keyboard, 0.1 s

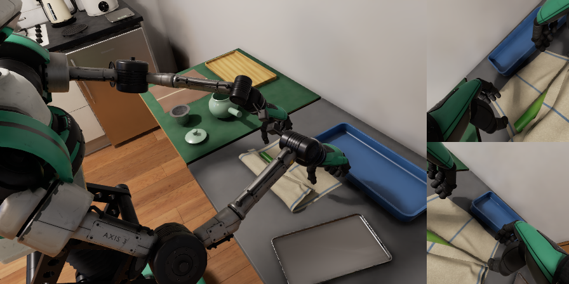R 187 635 520, 2 100 1, 83 -2 56, 43, tips 15 18 124, 21 76 125, 4 76 125, -13 77 122, -28 78 110. L 88 634 687, -8 100 -3, -94 -8 -32, 44, tips 15 -18 125, 21 -77 125, 4 -77 125, -13 -78 122, -28 -79 109. Base. Camera 692, -12 66 74, 98 17 0

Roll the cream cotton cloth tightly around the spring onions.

R> w2 e1 L> d5 w5 i1 l1
